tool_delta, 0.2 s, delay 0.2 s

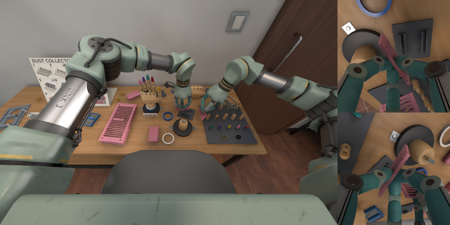R 185 456 373, -34 94 -6, -94 -34 2, 1, tips 0 -11 147, 6 5 146, -6 5 146. L 75 475 418, 7 100 -1, -2 1 100, 2, tips 0 11 147, 6 -5 146, -6 -5 145. Base. Head 0 52. Camera 591, 0 79 61, 100 0 0

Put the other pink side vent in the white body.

R513553495500500500499t500514492i485490489m514491491 L584478470508488422498t500486493i486510489m513509491 B500500500
